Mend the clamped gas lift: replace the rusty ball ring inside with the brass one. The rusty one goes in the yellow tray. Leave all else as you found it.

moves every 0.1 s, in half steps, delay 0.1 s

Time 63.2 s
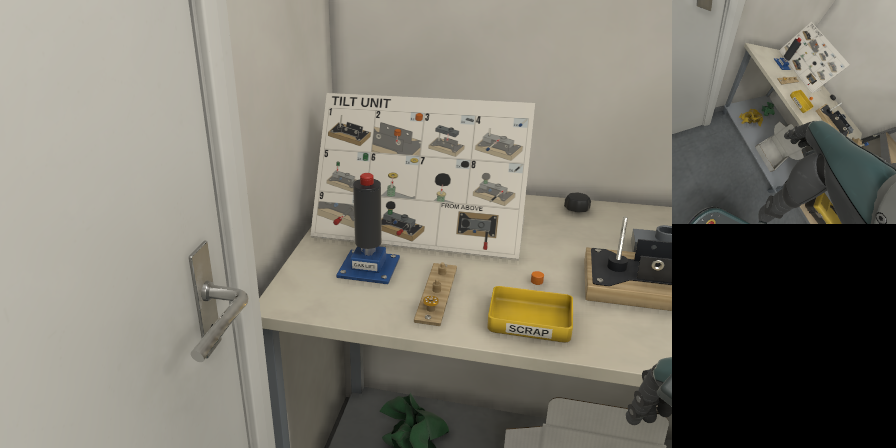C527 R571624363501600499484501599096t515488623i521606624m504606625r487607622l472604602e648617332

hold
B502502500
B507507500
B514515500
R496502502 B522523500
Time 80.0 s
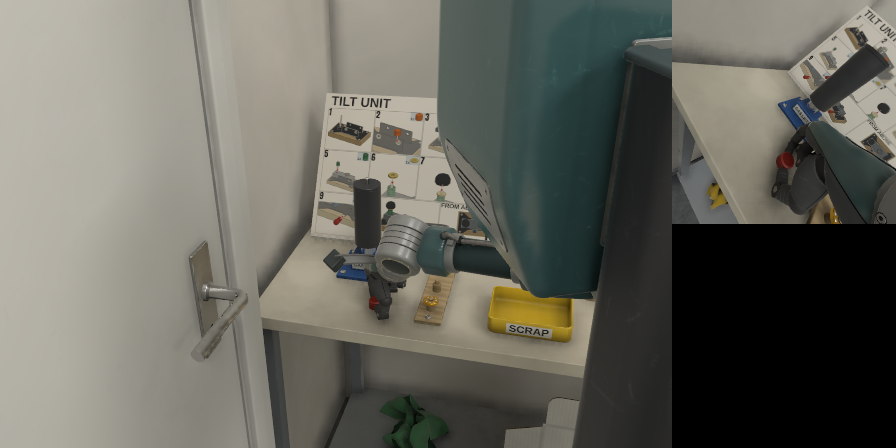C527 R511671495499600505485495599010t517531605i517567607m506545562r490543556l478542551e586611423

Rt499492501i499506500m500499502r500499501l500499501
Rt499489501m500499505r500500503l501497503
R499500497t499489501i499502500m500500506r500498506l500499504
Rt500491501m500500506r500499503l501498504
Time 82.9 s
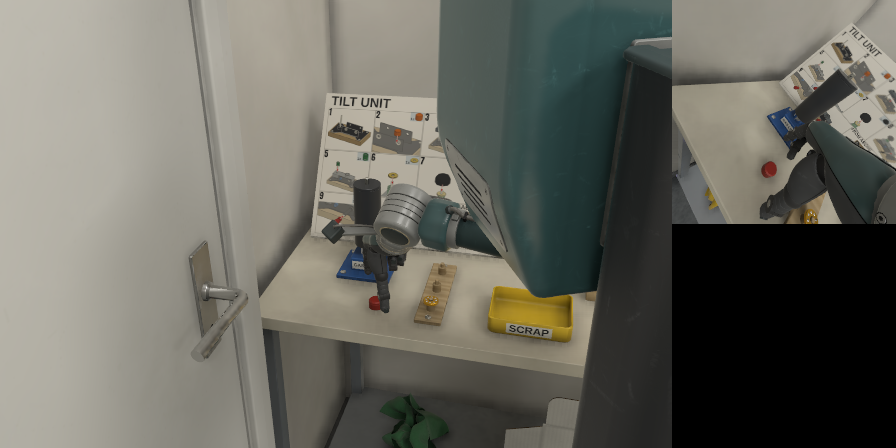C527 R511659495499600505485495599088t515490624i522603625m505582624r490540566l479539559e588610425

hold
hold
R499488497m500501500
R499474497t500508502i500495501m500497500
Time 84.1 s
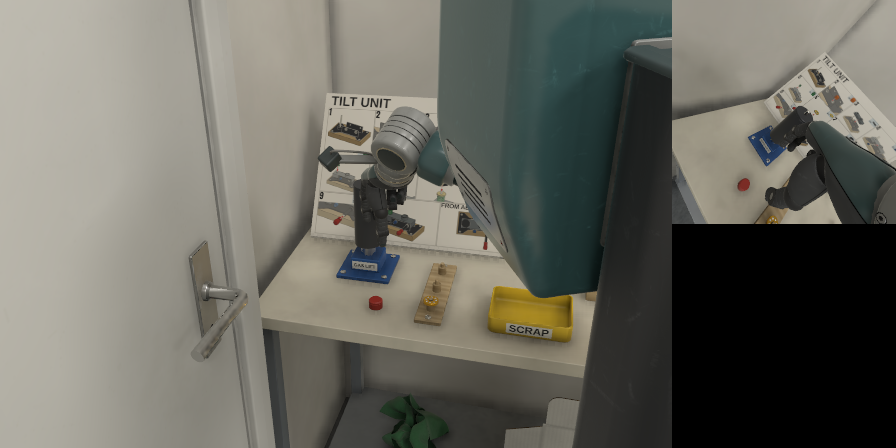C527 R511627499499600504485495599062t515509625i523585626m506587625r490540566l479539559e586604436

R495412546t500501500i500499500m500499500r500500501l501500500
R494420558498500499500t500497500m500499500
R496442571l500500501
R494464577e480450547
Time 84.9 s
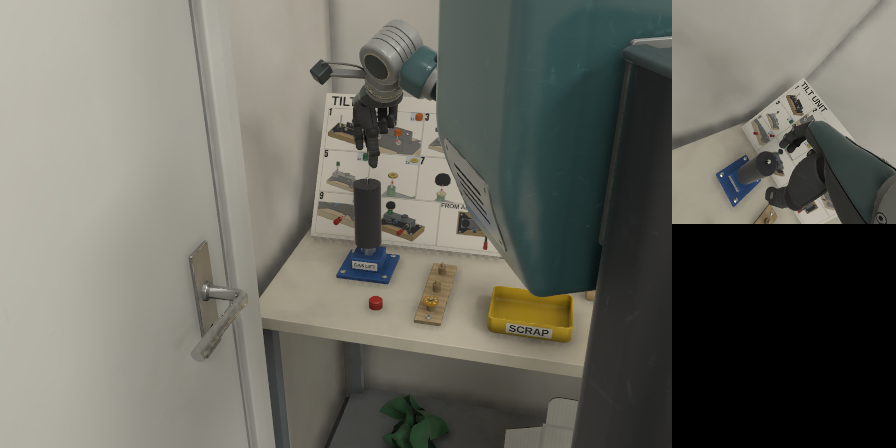C527 R509610525500600503485497599060t515509625i523584626m506585625r490540566l479539560e577589451

R498582511
R499578502
R499564497
R499546497
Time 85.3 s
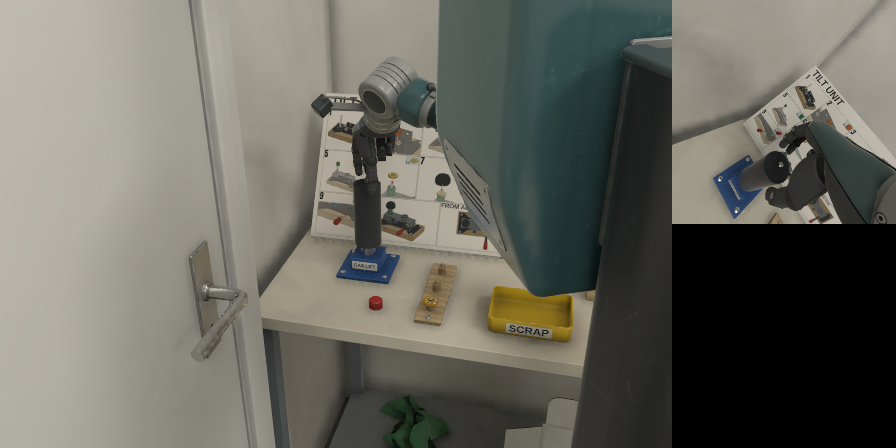C527 R509625528500600502485498599060t515509625i523584626m506585625r490540566l479539560e576591448

R499524497
hold
hold
Rt500502500i500498500m500497500
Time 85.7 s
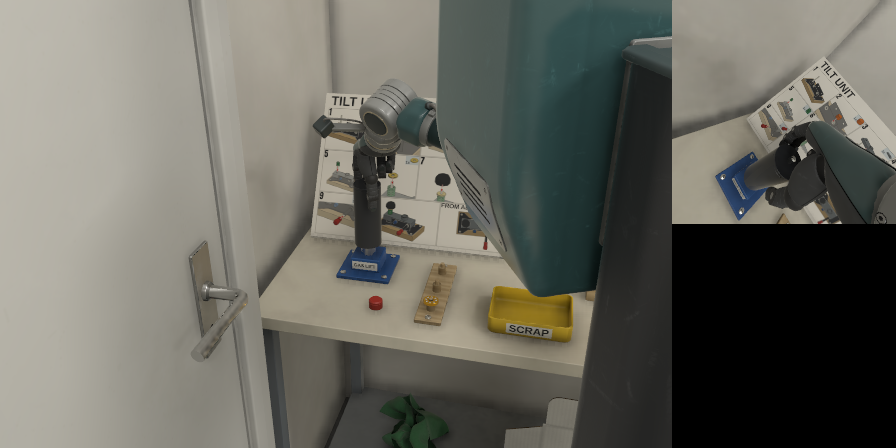C527 R509631528500600503485497599060t515509625i523584626m506585625r490540566l479539560e576593447

Rt500504500i500496500m500495500
Rt500504500i500495500m501495500
Rt500504500i500495500m501495500
Rt500504500i500495500m500495500
Rt500504500i500495500m500495500
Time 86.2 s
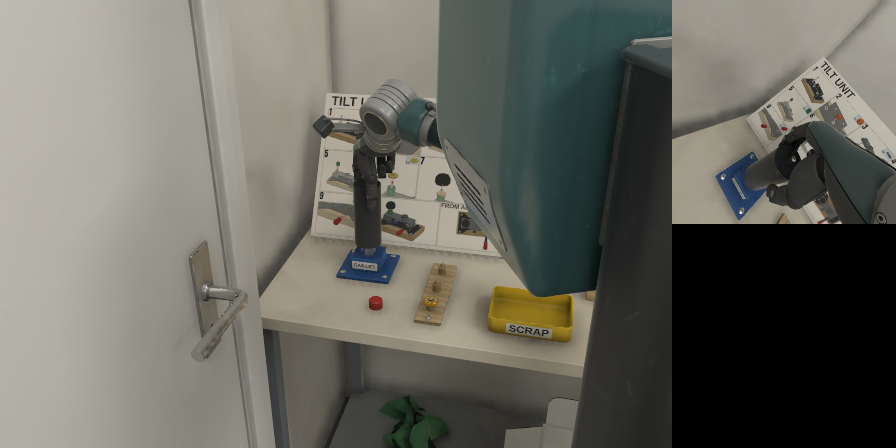C527 R509631528500600503485497599049t515514625i523578626m507578625r490540566l479539560e576593447

Rt500504500i500500499m499500500
Rt500504500i500501500m500501500
Rt500506499i500495499m500496499r500500499l500500499
Rt501513498i499490499m500491498r500500497l501500497
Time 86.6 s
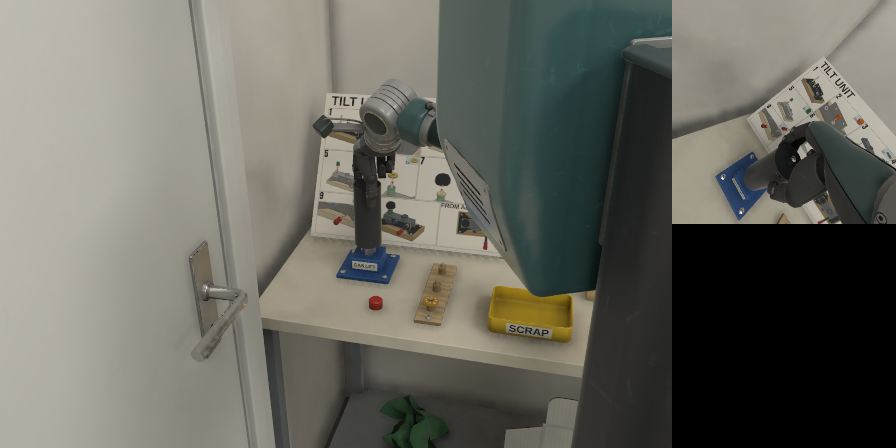C527 R509631527500600503485497599046t515517625i524578625m506578626r490540566l479539560e576593447

Rt501519496i499487498m500487497
Rm500489497r500500497l501501497
Rt501520496i499488498m500488497r500500497l501500497
Rl500500498
Rr500500497l500500498
R499496497
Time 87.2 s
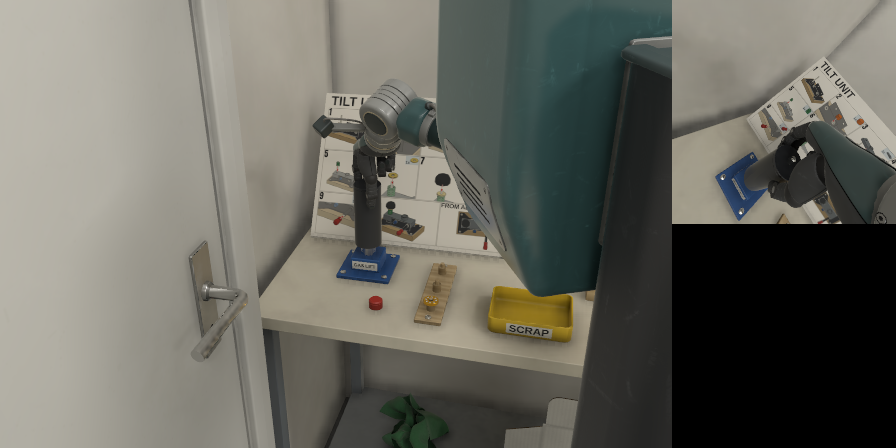C527 R509631528500600503485497599042t515518625i524575625m507575625r491540561l479539555e576593447

R499476497r499500497l500501498
R499450497
R499420494
R500400496r500501498l500501498e500470526
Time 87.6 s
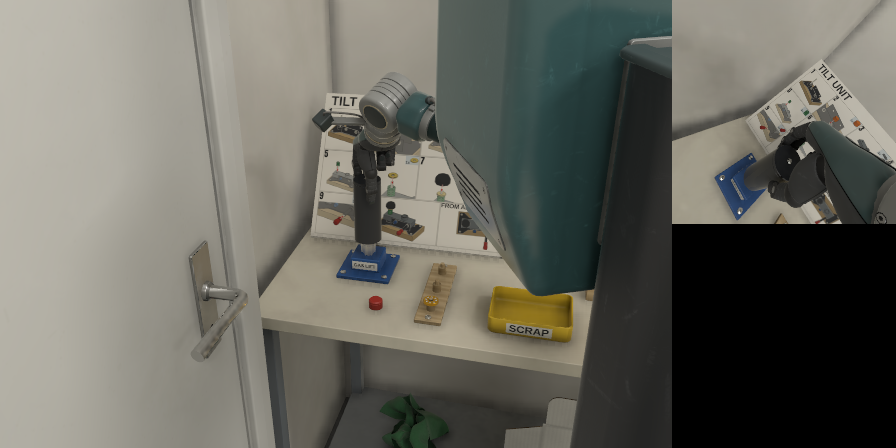C527 R509627528500600503485497599042t515518625i524575625m507575625r490540558l479540553e576592448

R499392497e497464531
R499396497e492460531
R498404496m499489497r500502499e490462527
R496412495e488462526
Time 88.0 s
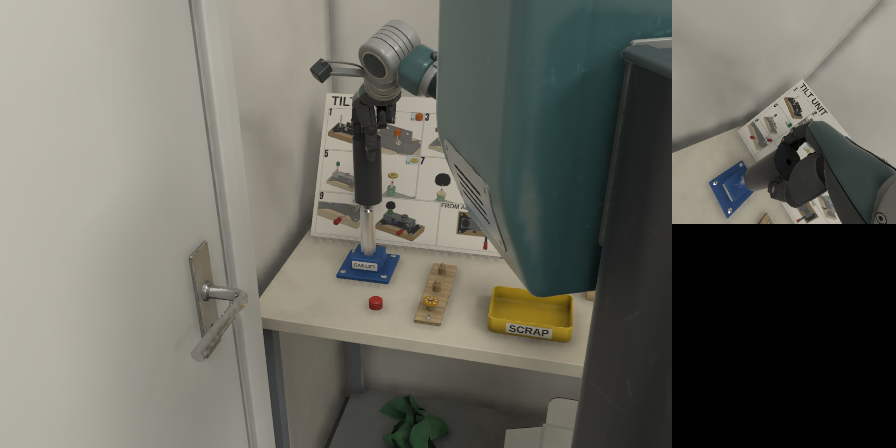C527 R509607527500600503485497599042t515518625i524575625m507575625r490541557l478541551e576586453

R485438486e492468521
R470464472e497472517
R455494455e500480512
R445518444e496488507
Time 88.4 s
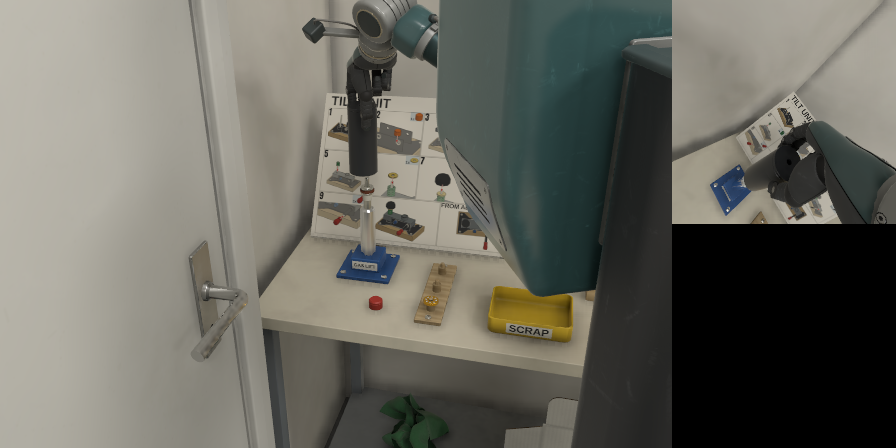C527 R506594525500600503485497599042t515518625i524575625m506575625r490542556l478541551e575580457

R442544442e493498500
R444560446499500502500e495502497
R453574454e497502498
R464584463e497508493
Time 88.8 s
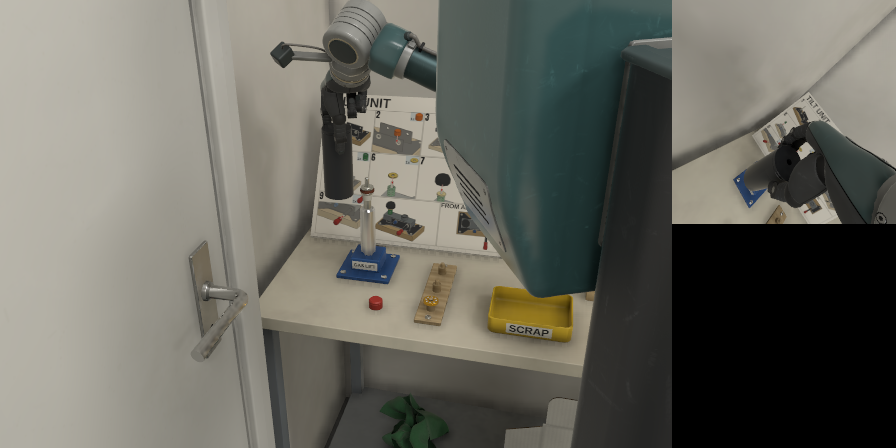C527 R495601514500600503485497599042t515518625i524575625m506575625r490542556l478541551e574579457

R473590471e497510493
R480594476e497508493
R485594483e497502498
R491592487e496498500
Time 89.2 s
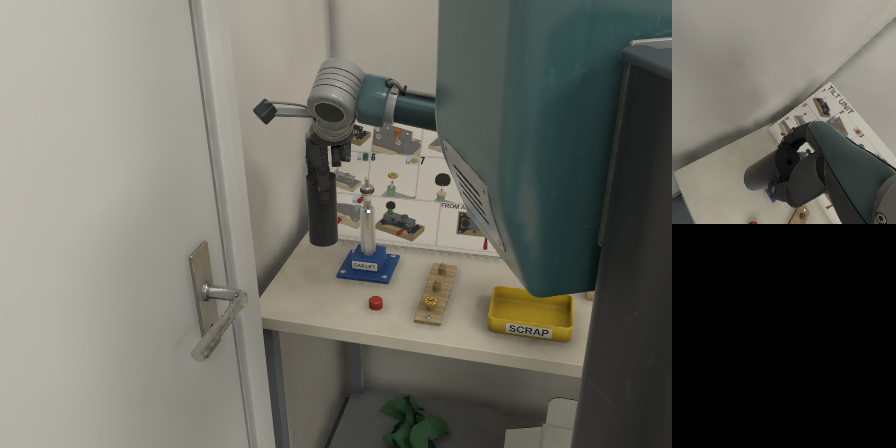C527 R489623507500600503485497599042t515518625i524575625m506575625r490542556l478541551e573581456

R495578492e495492504
R498564496e491488506
R499548497e490486508
R499536497e491486506
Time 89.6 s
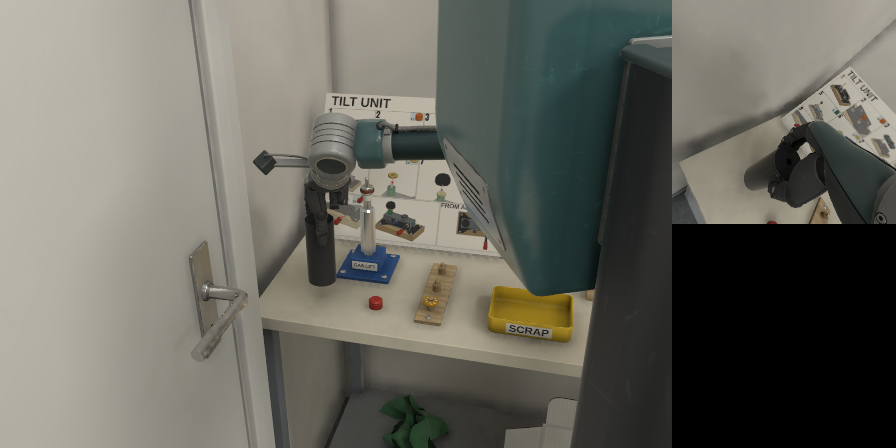C527 R488638506500600503485497599042t515518625i524575625m506575625r490542556l478541551e572580457

R499526497e492494502
R499520497498500499500
R501510498
hold
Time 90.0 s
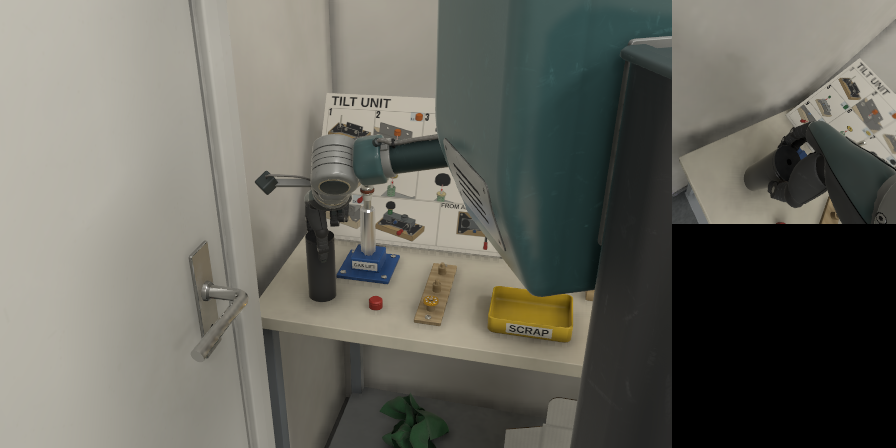C527 R487645506500600503485497599042t515518625i524575625m506575625r490542556l478541551e571578457

R501504498
R501504498500500500500
Rt501516497i499492499m500492498
Rt500505500i500497500m500497500
Rt500499500i500501500m500501500
Rt500499500i500502500m500502500
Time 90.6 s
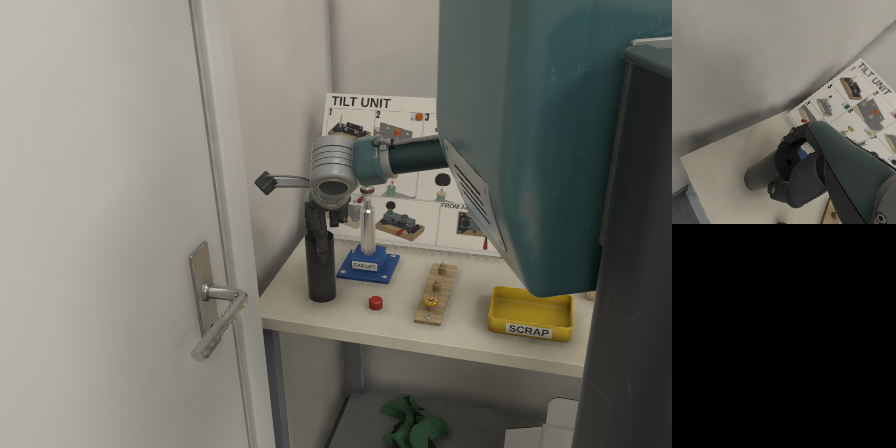C527 R487645506499600503485497599044t515516625i524575625m506575626r490542556l478541551e571578457

Rt500499500i500502500m500502500
Rt500498500i500502500m500502500
Rt500495500i500505500m500505500r500499501l500499501
Rt500491500i500510500m500510500r500497503l501498503
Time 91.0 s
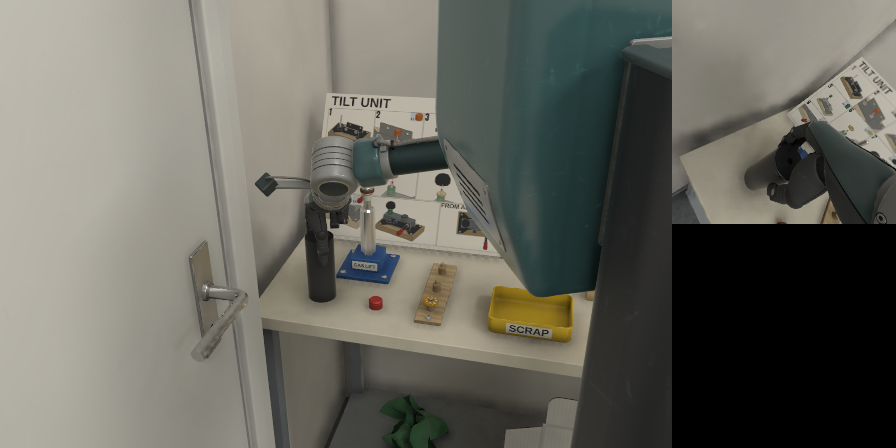C527 R487645506500600503485497599051t515513625i524579625m506579626r490542556l478541551e571579457

Rr500498506l501498505
hold
R502498497t500499500r500500503
Rr500500502l500500502
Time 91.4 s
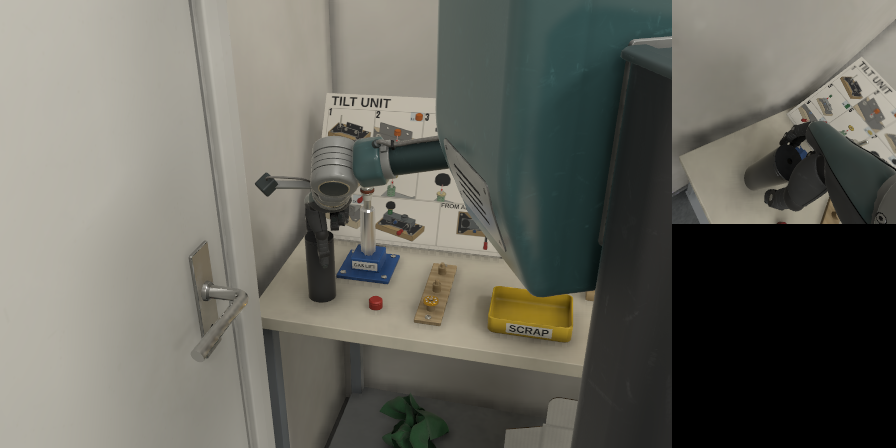C527 R488645506500600503485497599066t515506625i524587625m506587626r490540562l479539556e571579457

Rr500500502
Rr500500502l500500502
Rr500500502
R499490497r500500502l500500502
R499472497
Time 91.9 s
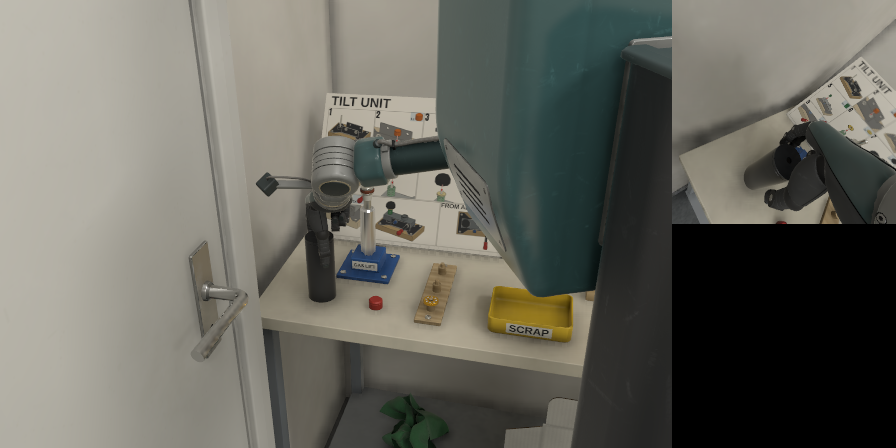C527 R488645506500600503485497599066t515506625i524587625m506587626r490540565l479539558e571579457

R499456497
R499446497
R505440503t500504500i499494500m500494500
R516432515t500509500i499489500m500489500e521468523
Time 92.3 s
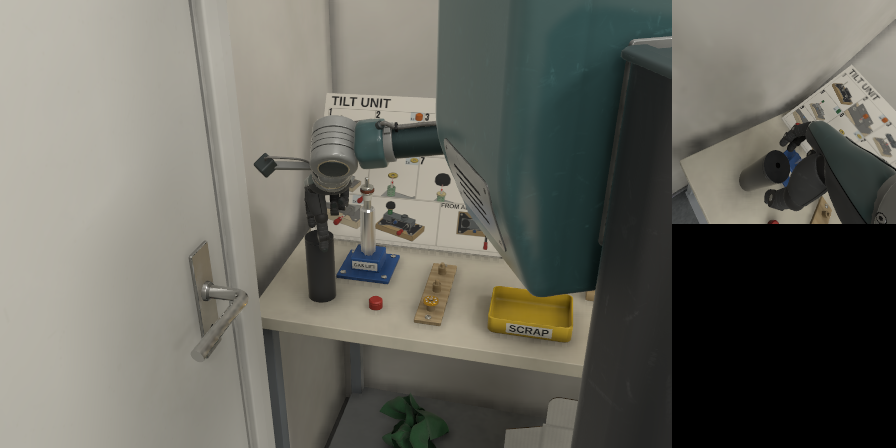C527 R488634506500600503485497599064t515507625i524586625m506586626r490540566l478539560e574575460

R535430534t500510500i500488500m500488500e535462527
R551432551t500510500i500490500m500493500e545462526
R563442561t500509500i500495500m500494500e548468521
R569454567t500502499m500497499e550470518
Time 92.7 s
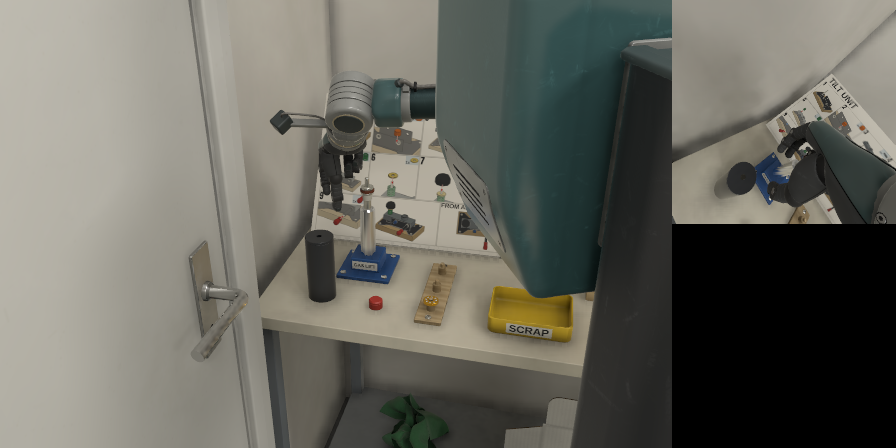C527 R496622515500600503485497599041t515518625i524573626m506574626r490540566l478539560e580569464

R563472561t501508498i500494499m500493498r500501498l501501498
R550492548t500501500i500499500m500499500r500500501l501500500
R530512531t500508499i500497499m500497499r500500499l500500499
R513532513t499499501i500502501m500502501r500500501l500500501
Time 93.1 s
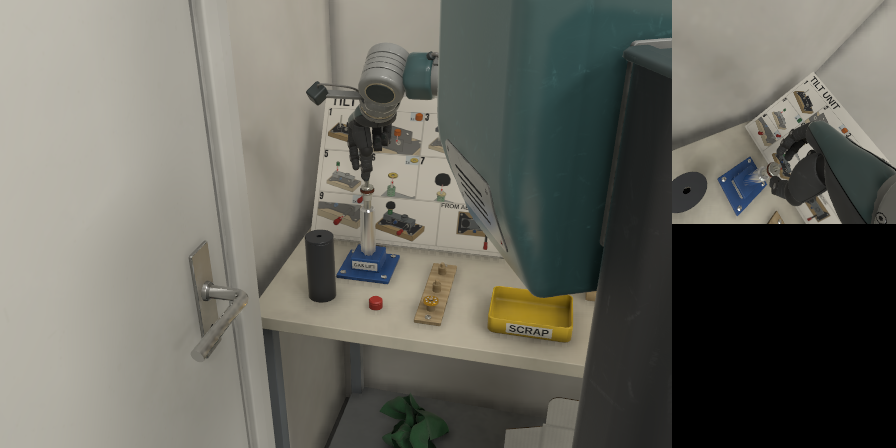C527 R508618527500600502485498599031t515523624i524569625m506570625r490540565l479539559e589565466

R500542500i500502500
R496540495
R498528496t500498500i500501500
R499514497
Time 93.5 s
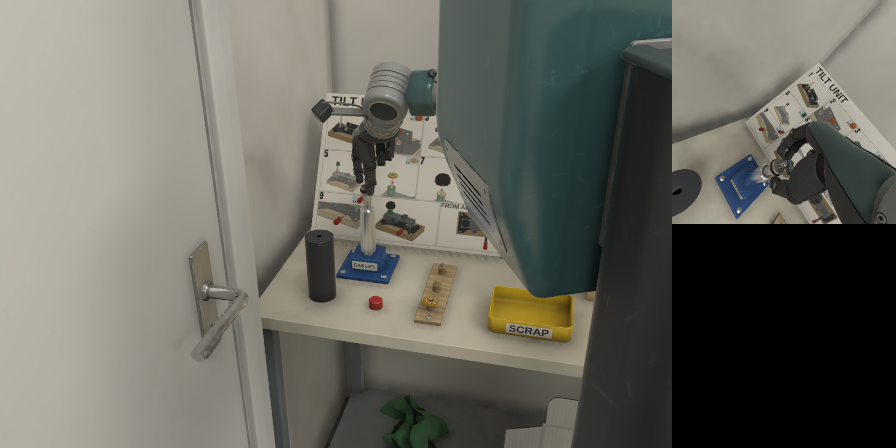C527 R509626528500600502485498599033t515523625i524571625m506571625r490540566l479539559e589568465

hold
hold
R499498497
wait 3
Rt500504500i500497500m500497500
Rt500506500i500495500m500495500
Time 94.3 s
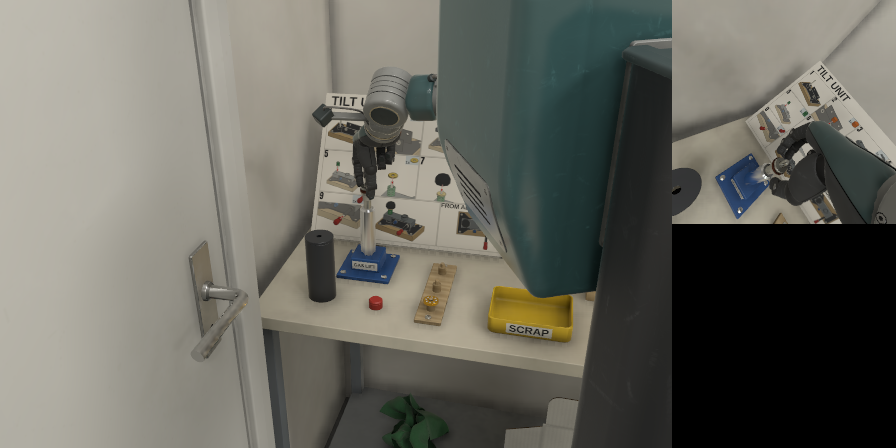C527 R509627528500600502485498599033t515523624i524571626m506570625r490540566l479539559e588569465

Ri500495500m500495500
Rt500505500i500495500m500495500
Rt500505500i500495500m500495500
Ri500494500m500499500
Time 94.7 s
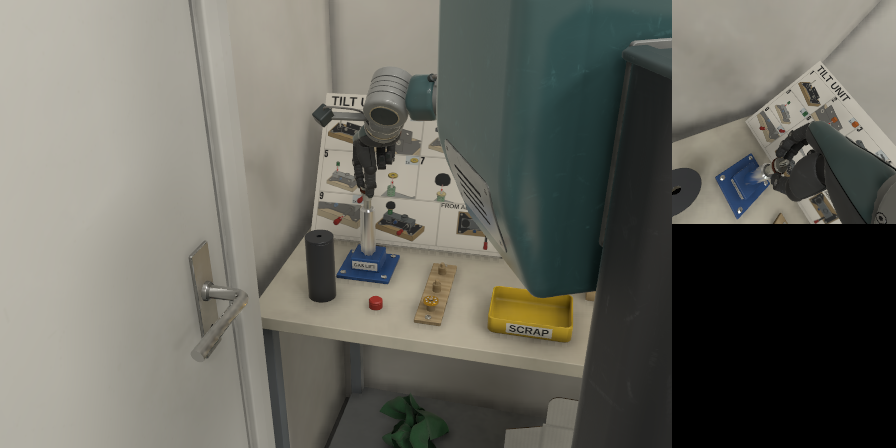C527 R509627528500600502485498599022t515528625i524565626m506565626r490540566l479539559e588569465

Rt500503499i500498499m500498499
Rt501507498i499497499m500497498r500500498l500500498
Rt501506498r500500497
R498498496t501507498i499496499m500496499l501500497
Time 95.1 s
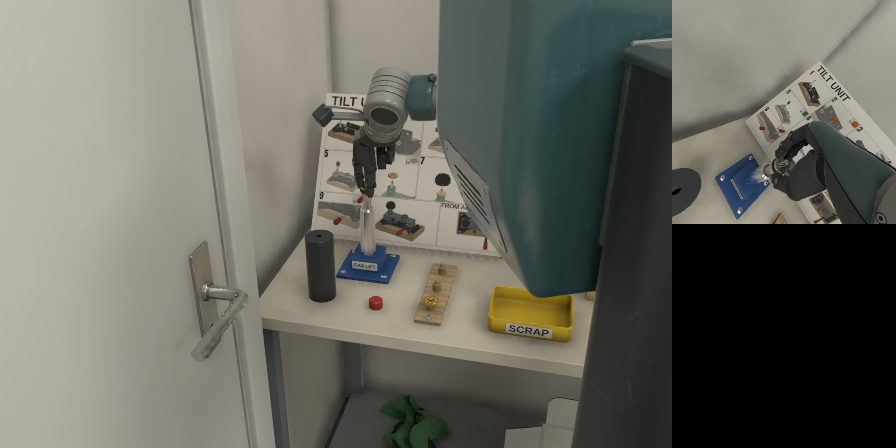C527 R509627528500600502485498599019t515530624i524564626m506564625r490540564l479539558e588569465

Rr500500497
Rt501506499r500500497l500500498
Rl500500498
hold
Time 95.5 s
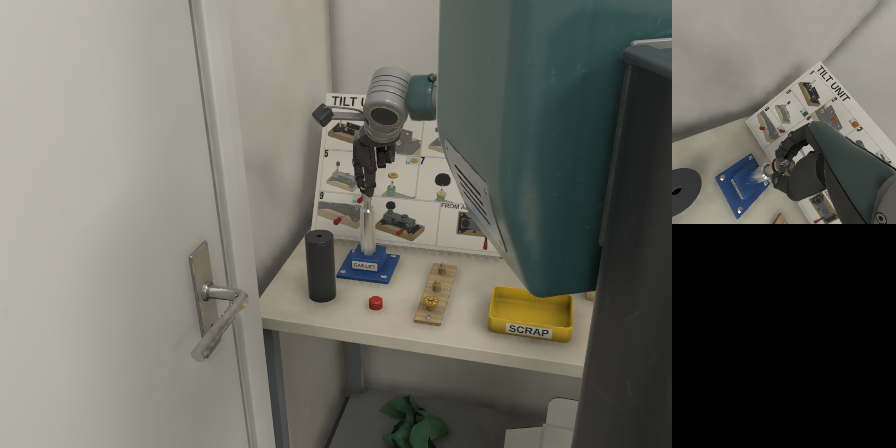C527 R509627528500600502485498599019t515530624i524564626m506564626r490540561l479539555e589569465

Rr499501498l500501498
hold
hold
R498498496
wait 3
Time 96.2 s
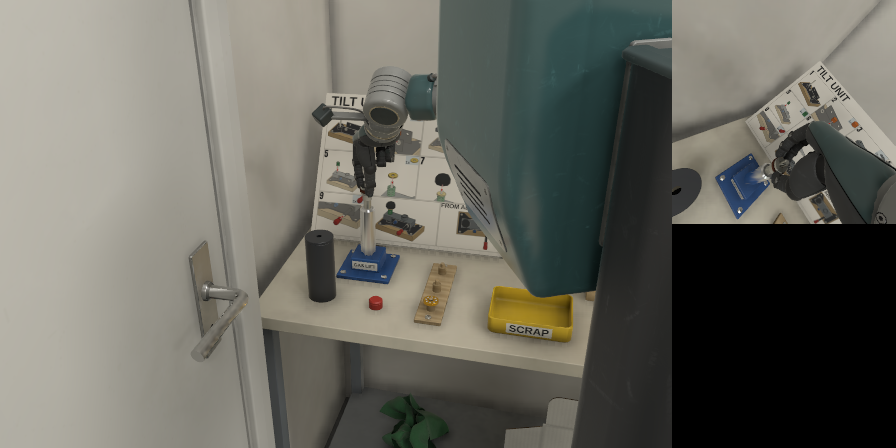C527 R509627528500600502485498599019t515530624i524564626m506564626r490541559l478541553e588569465

R498496499
R498492499t500505499r500501500
R498488499
R499486497
R499486497
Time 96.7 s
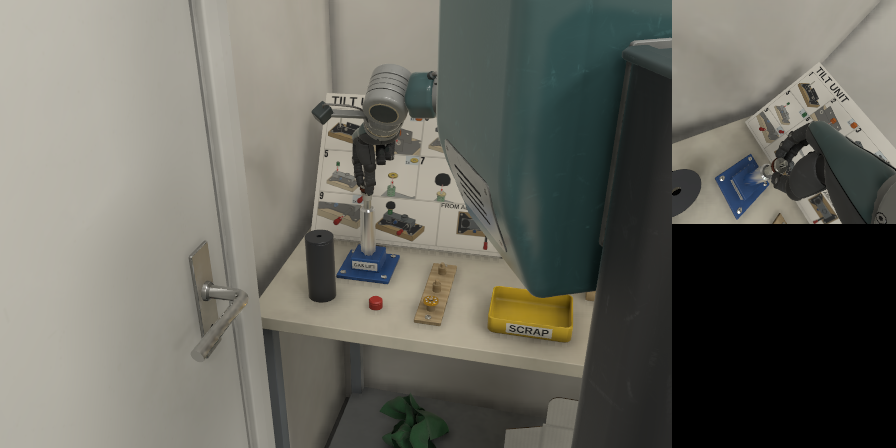C527 R509626528500600502485498599019t514529625i524564626m506564626r490542559l478540553e588569465

hold
hold
hold
R499496497
R499492497
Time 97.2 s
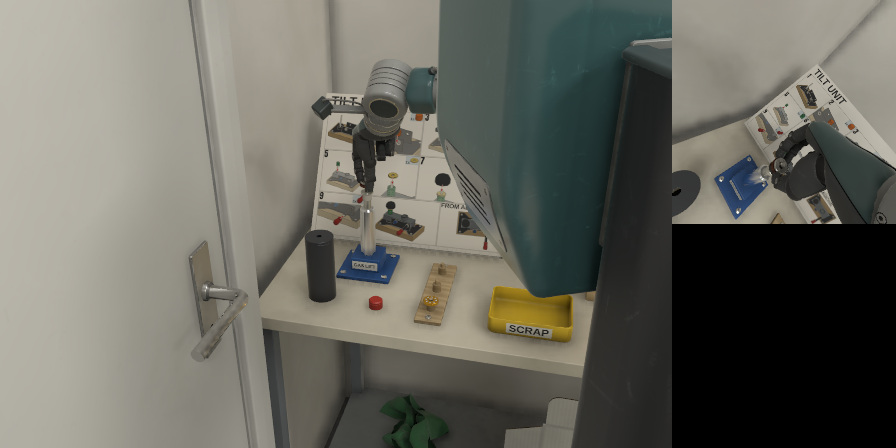C527 R509624528500600502485498599019t514529625i524564626m506564626r490542559l478540553e589568465

R498490499
R498490499
hold
hold
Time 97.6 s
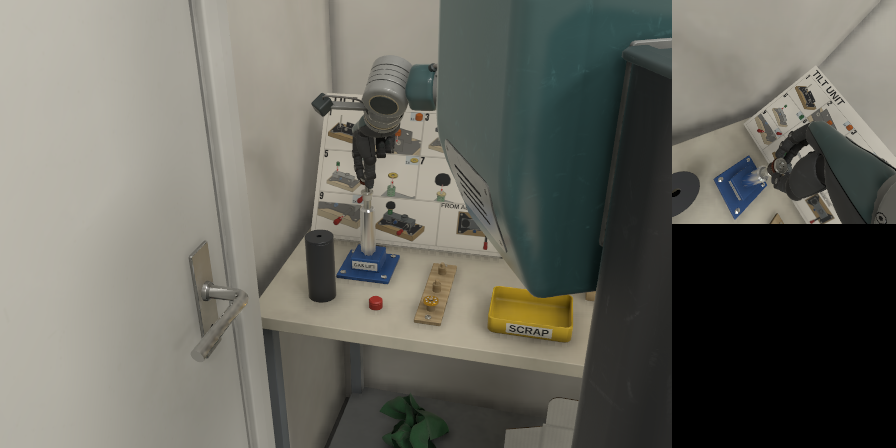C527 R509622528499600502485498599019t514529625i524564626m506564626r490542559l478540553e589567465

hold
hold
R499504497
R499510497
R498516496
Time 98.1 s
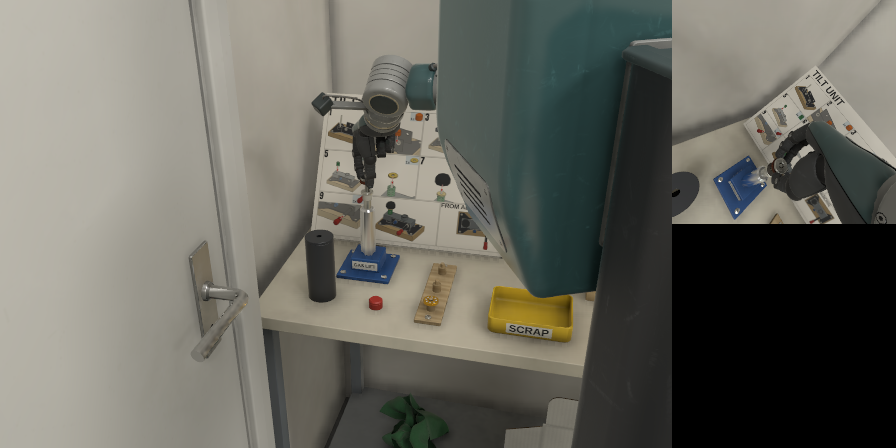C527 R509623528500600502485498599019t514529625i524564626m506564625r490542559l478540553e589567465

R498516496e497500498
R499512497t502506498i500497499m500497499r500500501l500500501
R499508497t501505499i500498499m500498499
R499506497t500502500i500499500m500499500r500500499l501500500
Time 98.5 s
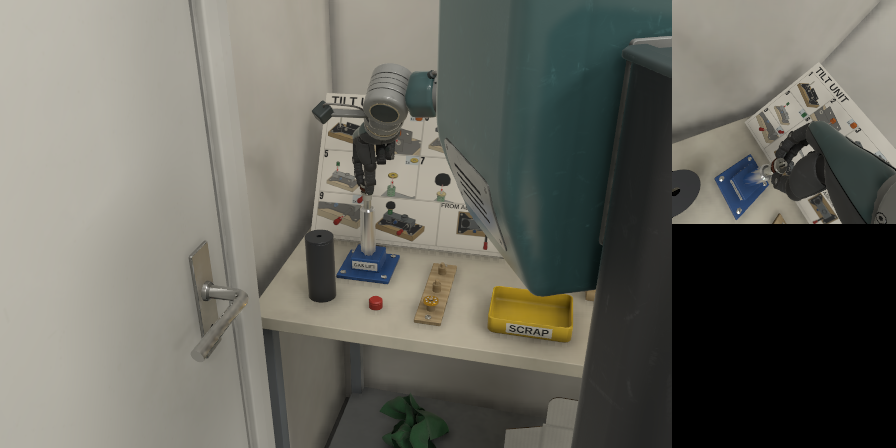C527 R509626528500600502485498599019t515529624i524564625m506564625r490542559l478540554e589568465

Rt499499500i500501500m500501500r500500499l500500499
Rt500499500m500501500
Rt500498500i500502500m500502500
Rt500498500i499503500m500503500
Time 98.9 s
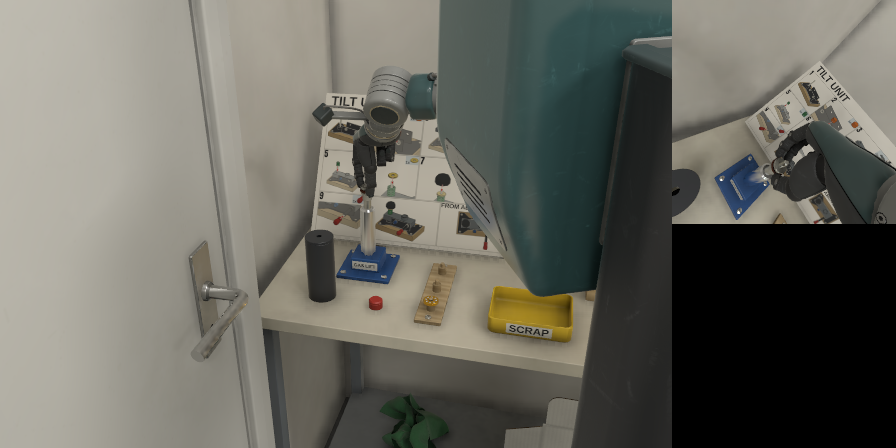C527 R509627528500600502485498599022t514527625i524565625m506565626r490542559l478540553e588568465

Rt500496500i499504500m500504500r500500501
Rt500497500i500503500r500499503l501499502
Rt500499500r500499505l501499504
Rt501500500r500499505
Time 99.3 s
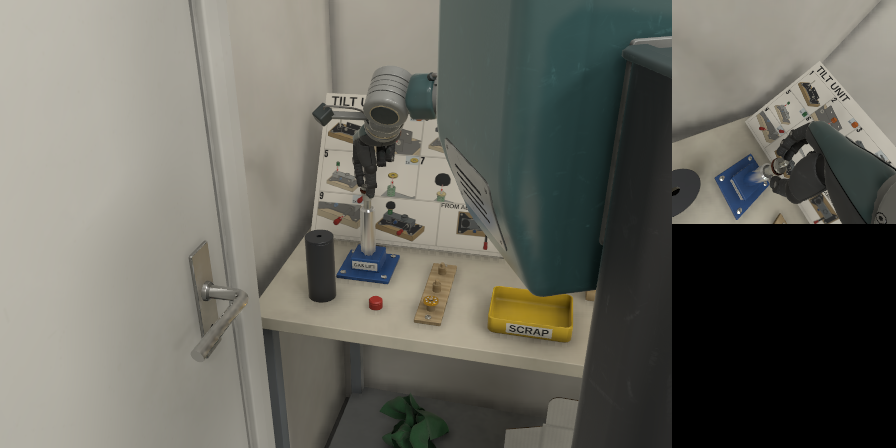C527 R509627528500600502485498599030t514524625i523569625m506569626r490541561l478540554e588568465

Rr500499503l500500503
R498496499r500500502
R498494499l500500502
R498494499t500501500r500500501
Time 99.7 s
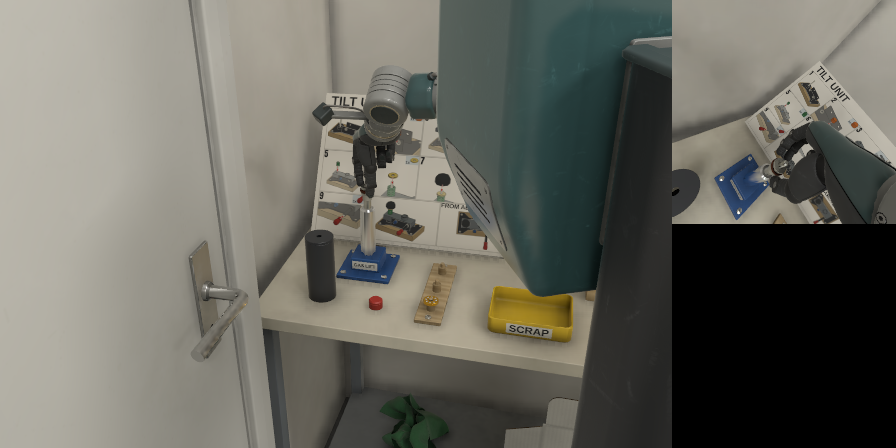C527 R509626528500600502485498599030t515524625i524569626m506569626r490540565l478539558e588568465

hold
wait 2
Rt500506500i500495500m500494500
hold
Rt500506500i500494500m500494500
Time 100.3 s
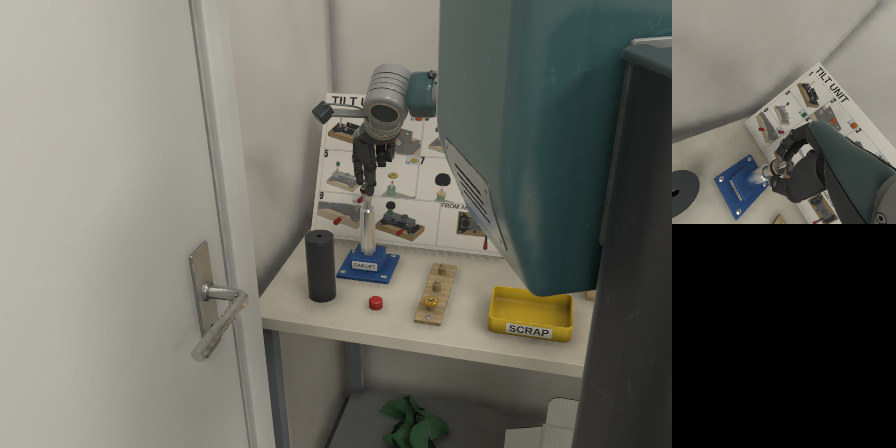C527 R509626528500600502485498599026t515526625i524568626m506568626r490540566l478539559e588568465

Rt500501500i500494500m500494500
Ri500494500m500494500
Rt500504499i500499500m500498499
Rt501510497i499499499m500498498r500500499l501500499
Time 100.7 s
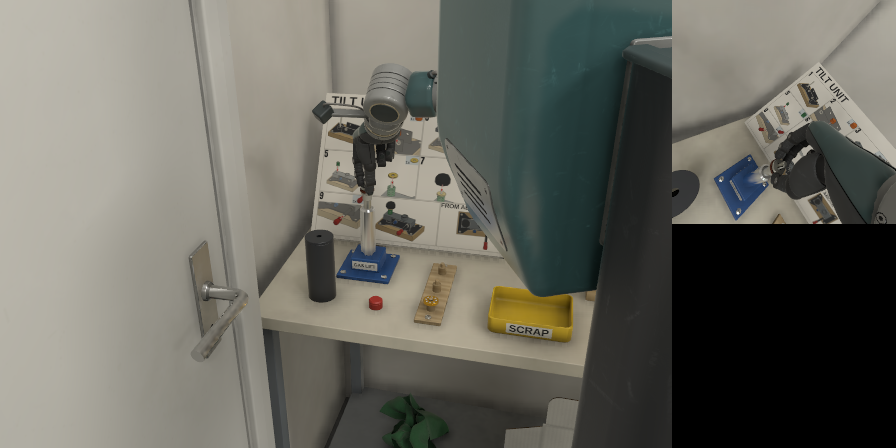C527 R509626529500600502485498599018t515528625i524561626m506561626r490540566l478539559e588568465

R498500496t501514496i499498498r500500497l501500497
Rt501512497i499496498m500496498
Rt500510498r500500497l501500497
Rr500500497
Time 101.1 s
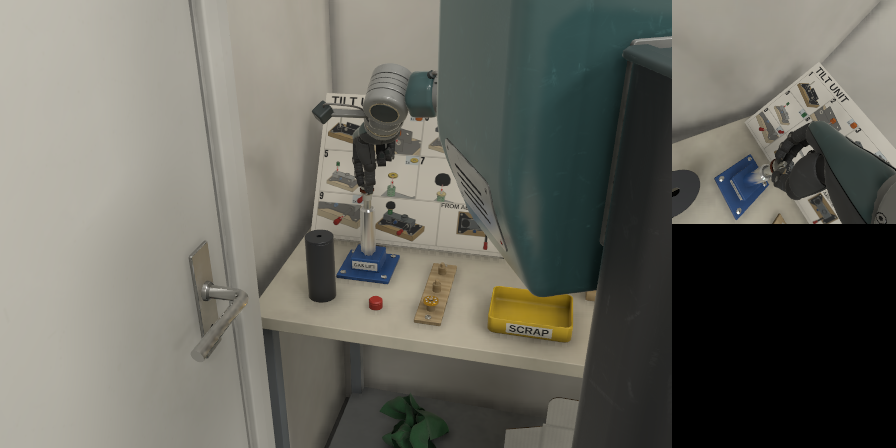C527 R509626528500600502485498599015t515531624i524562625m506562626r490540563l479539557e588568465

Rl500500498
Rr500500497l500500498
hold
R498498499t501509497r500501497l500501498
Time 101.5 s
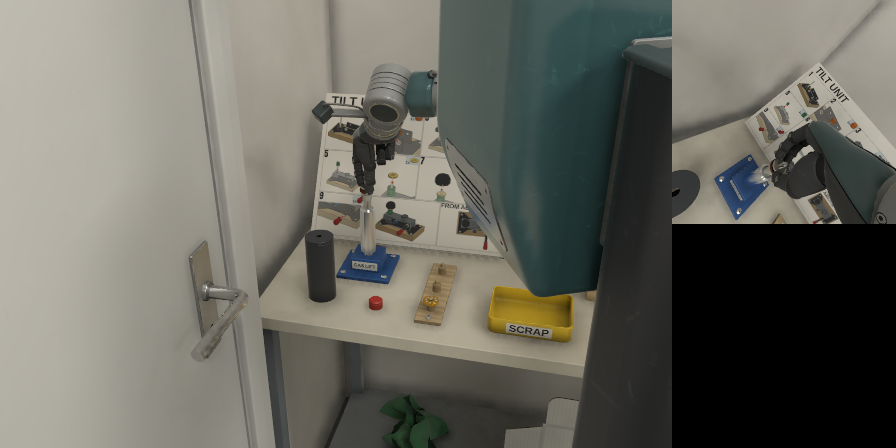C527 R509626528500600502485498599016t515531625i524562625m506562625r490540560l479540554e588568465

R498494499
R498492499
R499488497t501509498r499502499l500501499
R499484497m500497499
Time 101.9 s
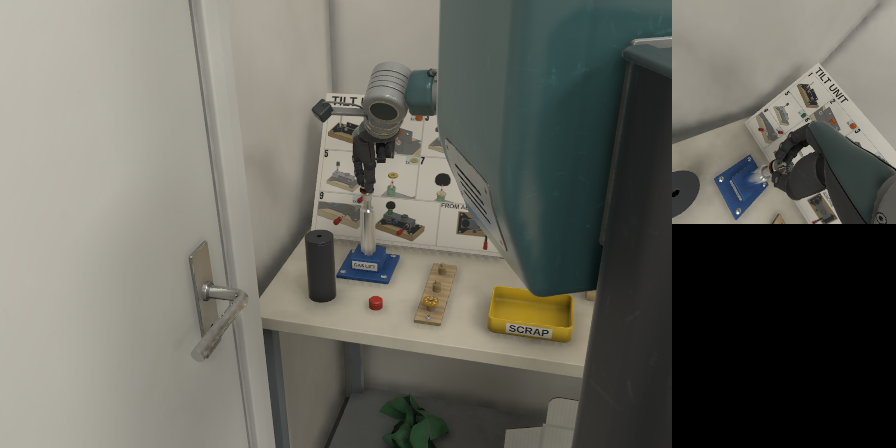C527 R509625528500600502485498599015t515531624i523562625m506561625r490541557l479541552e588568465

R498486496
R497492498
hold
hold
